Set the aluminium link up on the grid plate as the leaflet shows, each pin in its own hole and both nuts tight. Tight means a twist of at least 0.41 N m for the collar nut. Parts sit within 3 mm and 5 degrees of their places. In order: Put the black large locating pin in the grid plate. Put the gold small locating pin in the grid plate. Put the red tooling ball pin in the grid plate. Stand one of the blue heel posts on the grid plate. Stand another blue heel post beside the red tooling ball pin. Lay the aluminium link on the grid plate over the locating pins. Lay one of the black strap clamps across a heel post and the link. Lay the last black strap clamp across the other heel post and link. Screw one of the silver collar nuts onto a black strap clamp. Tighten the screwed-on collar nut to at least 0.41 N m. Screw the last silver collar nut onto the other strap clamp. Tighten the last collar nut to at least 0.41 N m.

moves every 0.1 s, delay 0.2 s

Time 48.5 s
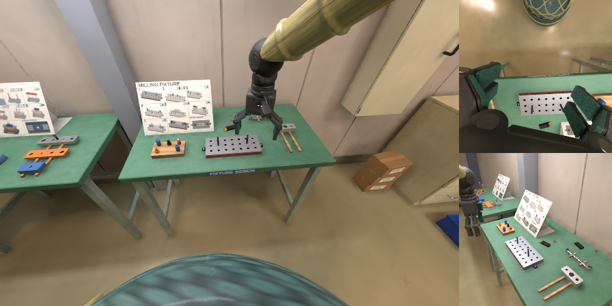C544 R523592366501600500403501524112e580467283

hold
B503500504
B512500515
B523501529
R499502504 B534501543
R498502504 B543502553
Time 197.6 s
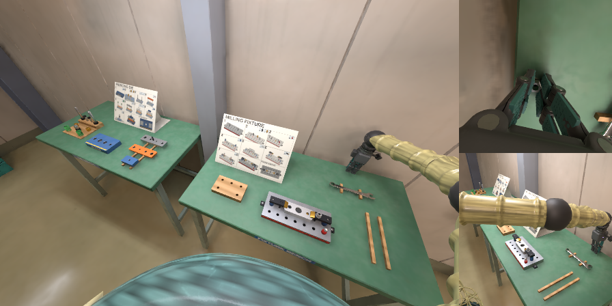C544 R681696412501600500445500417013e656594302

hold
R498491499501500500490
R496482498e509492492
R490475494500497500500
R480475490500493500500
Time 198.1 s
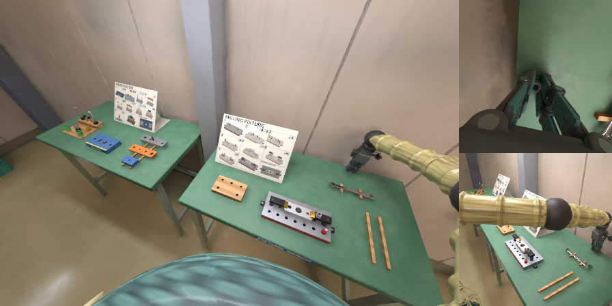C544 R681692412501600501445501417013e658592300

R474482487500484500500
R470489485499474500500
R463493481499469500500e513491480
R456493477499468501500e514494478
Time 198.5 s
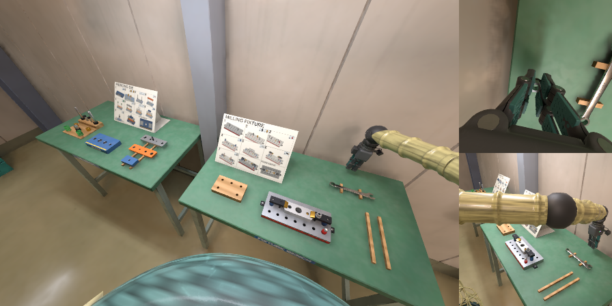C544 R673684408502600501461502408012e664584293

R453492475500467501500
R452492475500467500500
R451492475499467500500e507492488
R451492476499467500500e506494490
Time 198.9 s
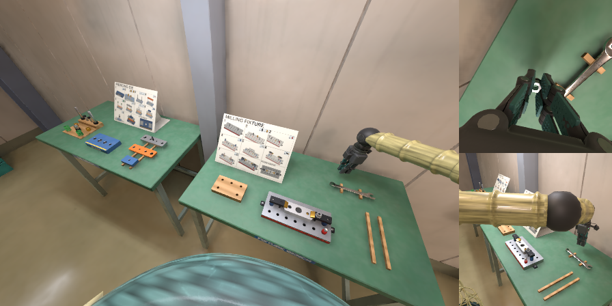C544 R651681397502600502515502401012e669580284

R452492476499467501500e505495491
R452493475499467501500e504497492
R452492476499467500500e502495496
R452493476499467500500
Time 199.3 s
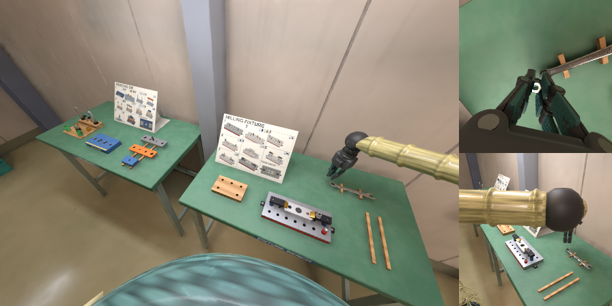C544 R633678387501600502555501417012e672578279

R452492476499467500500
R452492475499467500500e499497502
R452493475499467500500
R453493475499467500500
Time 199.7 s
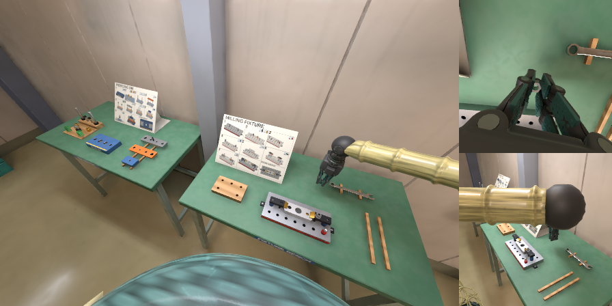C544 R613675377501600502589500454012e672576279

R453492476499467500500e495496509
R451492476499467500500e493496513
R451492475499467500500e491494516
R453492476499467500500e489494518
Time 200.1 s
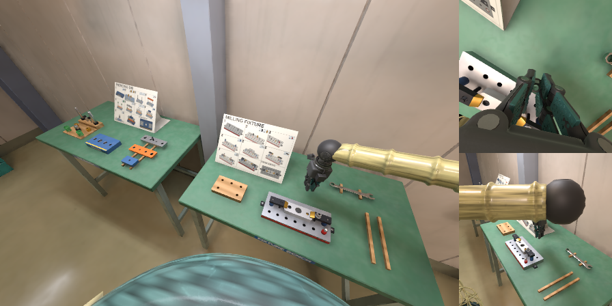C544 R592671366501600502600499502012e670573283

R455495476499468500500e490498517
R458493479499471500500e488496519
R467498484499477500500e488497518
R477505488499483500500e490503514
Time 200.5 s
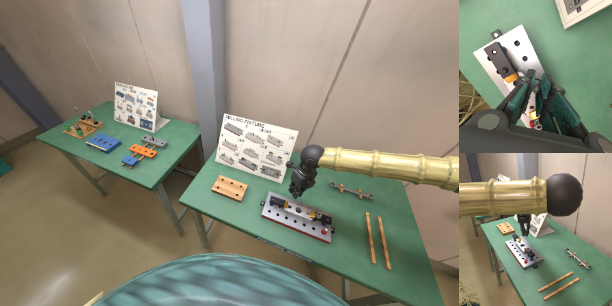C544 R572669356501600501587498549012e665572291

R488510494499491501500
R495515497
R499510499500500500500
R499503500
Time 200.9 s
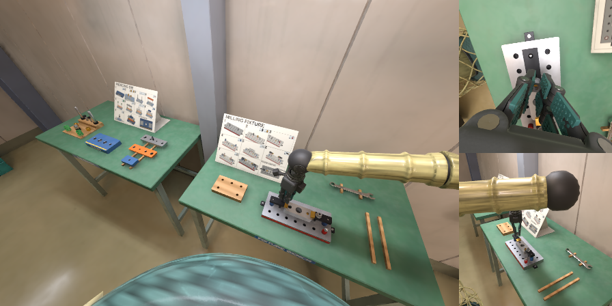C544 R563671351501600500575499567012e662573296

hold
hold
hold
hold
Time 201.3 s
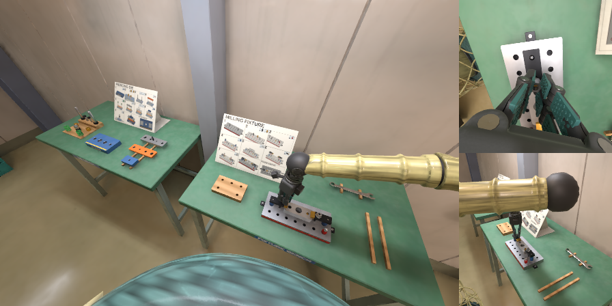C544 R563673351501600500575499567012e662573296

hold
R497501501
R496503501
R497505501
R499505500
R500504499
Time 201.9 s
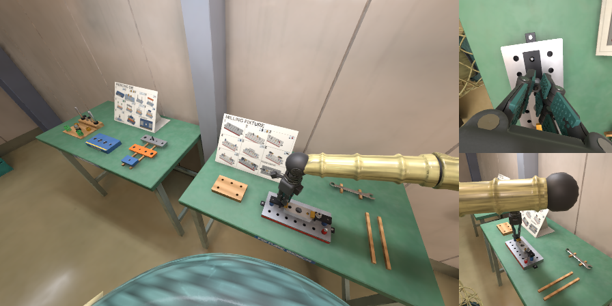C544 R562674352501600500575499566012e661573297

R499504499
R500503500
hold
hold
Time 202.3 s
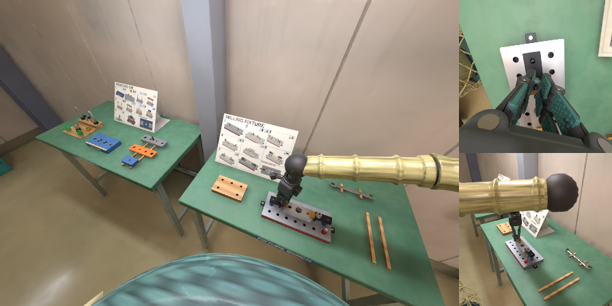C544 R562675352501600500575499566012e661574298

R500503500500513500500e501505499
R500503500500527500500
R500503500500537500500e502508498
R500503500500545500500e501511498
R500503500500550500500e502511498
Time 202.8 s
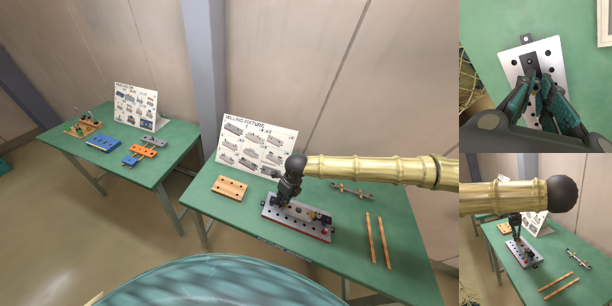C544 R562676352501600500593499537012e661576297

R500502500500552500500e502511497
R500502501500553500500
R500502501500553500500e501509498
R500502501500552500500e503512496
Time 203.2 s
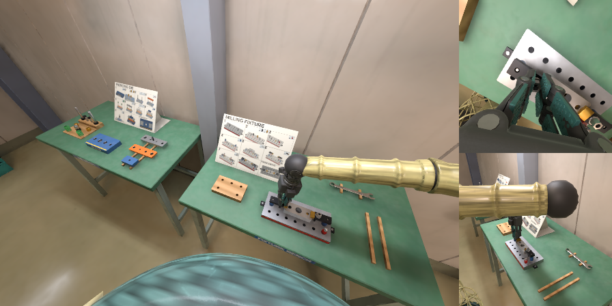C544 R562676352501600500596499471012e662579296

R500502501500552500500
R500502501500553500500e501509498
R500502501500553500500e501513497
R500502501500552500500
